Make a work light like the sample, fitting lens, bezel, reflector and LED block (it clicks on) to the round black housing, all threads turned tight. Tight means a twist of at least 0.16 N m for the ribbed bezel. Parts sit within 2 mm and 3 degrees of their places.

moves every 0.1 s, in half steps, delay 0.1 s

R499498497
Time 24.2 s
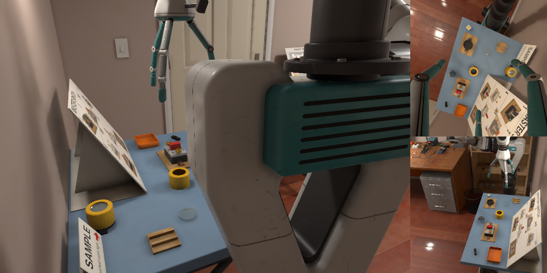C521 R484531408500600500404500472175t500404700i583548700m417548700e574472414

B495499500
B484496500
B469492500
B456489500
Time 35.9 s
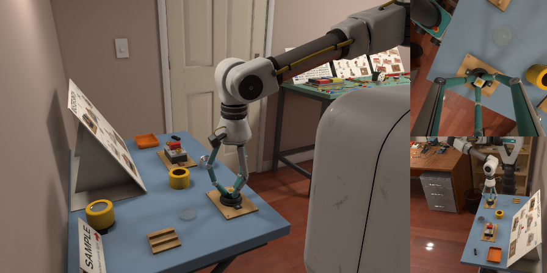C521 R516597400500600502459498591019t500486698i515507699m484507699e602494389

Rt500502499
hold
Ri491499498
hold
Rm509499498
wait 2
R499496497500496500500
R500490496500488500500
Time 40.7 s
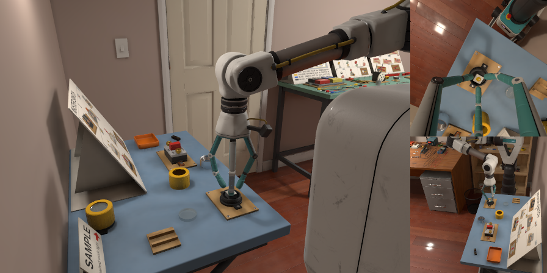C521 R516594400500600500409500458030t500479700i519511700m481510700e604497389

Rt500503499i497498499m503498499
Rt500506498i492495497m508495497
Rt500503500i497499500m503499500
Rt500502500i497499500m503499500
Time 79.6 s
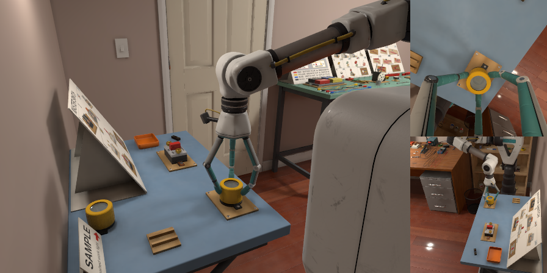C521 R516594400499600500591501542056t500465700i530517700m470517700e603492388

Ri501500500m499500500
Rt500499500i501501500m499501500
R499498497t500498500i502501499m498501500
Rt500497500m498501500
Rt500497500i502501500m497501500
Ri502501500m498501500
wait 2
R499498497500474500500
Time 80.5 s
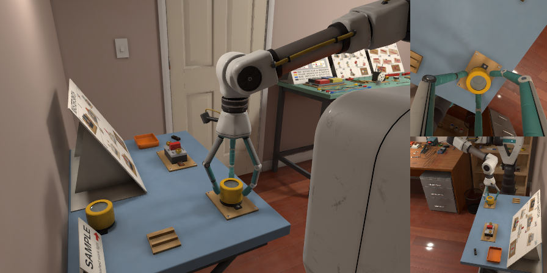C521 R516594400499600500591501542063t500461700i533519699m467519700e603492388

R499498497500428500500
R499498497500388500500e503514504
R499498497502368501500
R499498497502362501500
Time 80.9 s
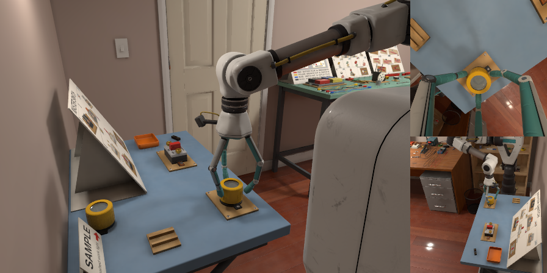C521 R516594400499600499555501584063t500461700i533519699m467519700e604494388

R499498497500362500500e506522505
R498498499500360500500
R498498499500360500500e505516504
R499498497500360500500
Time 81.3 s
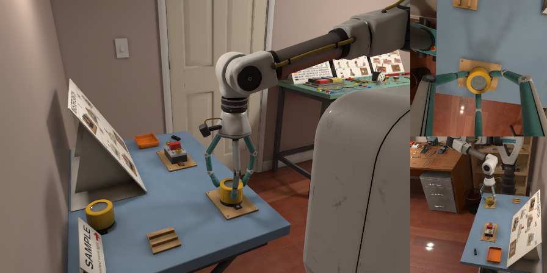C521 R516594400500600499473501596063t500461700i533519699m467519700e604497389

R497498496500362500500e501512503
R497498496500362500500
R498498499502360501500
R499498497502360501500e504512502
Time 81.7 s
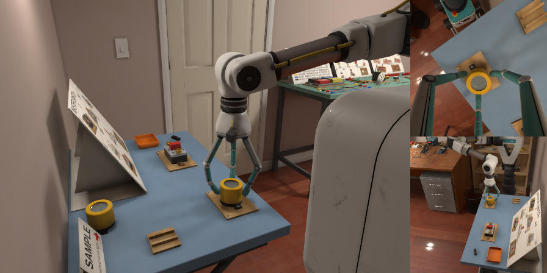C521 R516594400500600499410500543063t500461700i533519699m467519700e605500390

R499498497500360500500
R499498497501360498500
R497498496501360498500e501514503
R499498497500360500500
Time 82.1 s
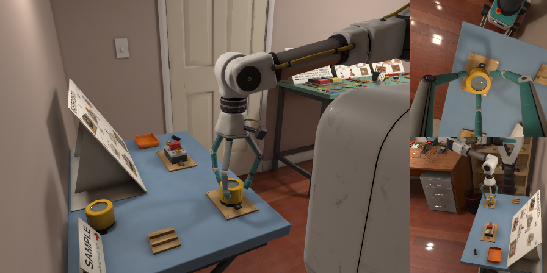C521 R516594400501600500408501460063t500461700i533519699m467519700e605502390

R499496497500360500500e506508501
R499498497500362500500
R499498497502362501500
R499498497500360500500e506510501
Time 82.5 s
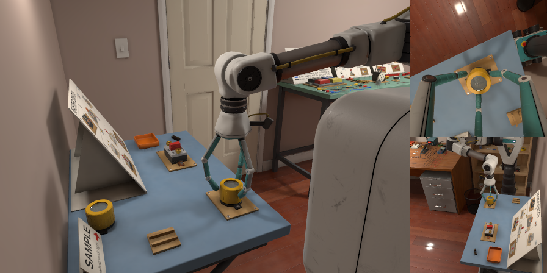C521 R516594400500600500469500405063t500461700i533519699m467519700e606504390

R499498497500360500500
R499498497500386500500t500505500i496498500m505498500
R497498496500432500500
R499498497t500505500i496498500m505497500
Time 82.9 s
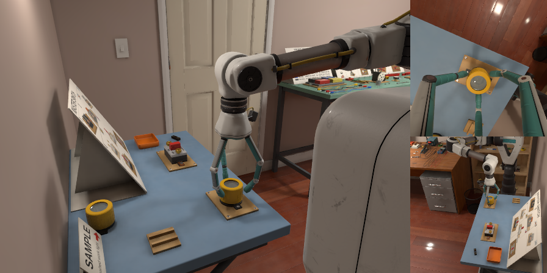C521 R516594400500600500538500408057t500465700i530518699m470517700e606505391

Rt500501500i496498500m501500500
R499498497i496497500
Rt500504499i496498499m506497498
Rt500509498i492495498m512494497
Rt500513497i486492496m517491496
R499498497502524501500m516491496
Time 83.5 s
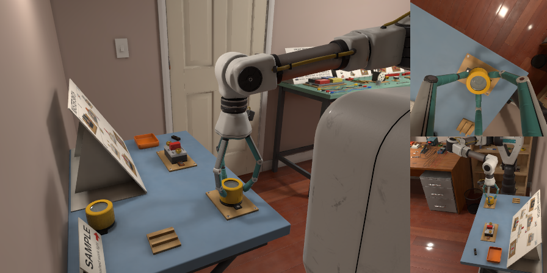C521 R516594400500600500541500409054t500466699i528517699m471517699e606505391

R499498497502570501500e501490498
R499498497500610500500m514490496
R499498497500632500500
R499496497500638500500e498494499
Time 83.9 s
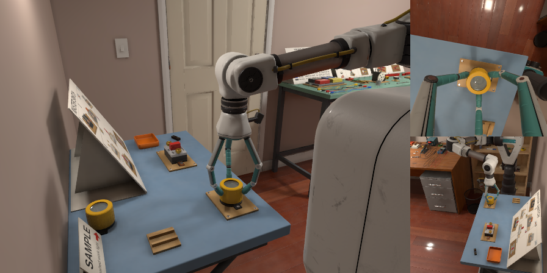C521 R516594400500600500487500401053t500467699i528516699m472517699e606504390

R499496497500640500500
R498496499500640500500e496488498
R498498499500640500500
R498498499500640500500e496488498
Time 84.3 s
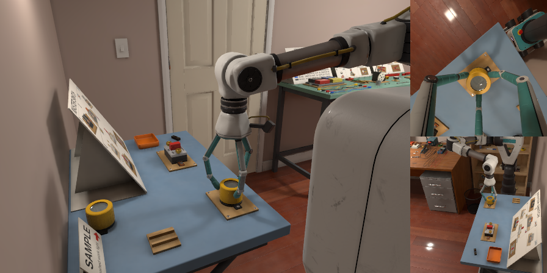C521 R516594400500600500417500445053t500467699i528516699m472517699e605502390

R499498497500640500500i485493496m513488496
R499496497500640500500
R499496497500640500500e499486497
R500498500500640500500
